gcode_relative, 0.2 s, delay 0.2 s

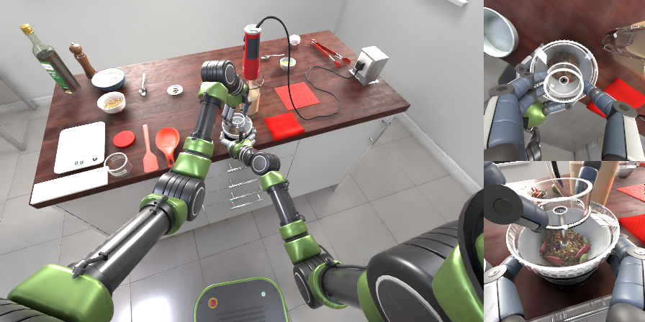R 683 -80 27, 94 -4 -35, -4 -100 0, 99, tips 0 -57 145, 12 59 147, -12 58 147. L 690 -83 97, 0 0 -100, 61 -79 0, 47, tips 0 33 145, 12 -32 146, -12 -31 147. Base. Head -9 56. Camera 105 -11 696, 55 -8 -83, -15 -99 0

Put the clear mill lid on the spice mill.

T1 G91 G1 X0.0 Y0.0 Z0.0 A0.0 B0.0 C0.0 S84.2
T2 G91 G1 X0.9 Y0.6 Z-4.4 A0.0 B0.0 C0.0 S32.0
